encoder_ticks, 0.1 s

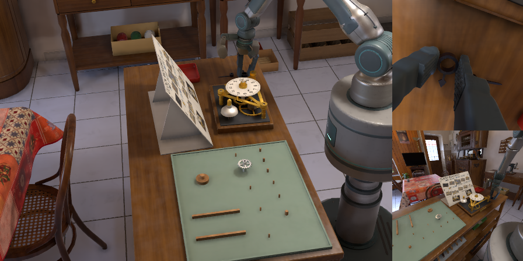R joints 40 45 101 9 30 36, 483 -354 27, 10 2 -100, 99 12 10, 26. Torso joints 165. Base. Camera 555 1607 1242, 5 -79 -61, -100 -3 -5
2502,2565,3200,2149,2387,2454,26,165,0,0,2048

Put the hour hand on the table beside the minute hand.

2501,2584,3200,2154,2367,2450,0,165,0,0,2048
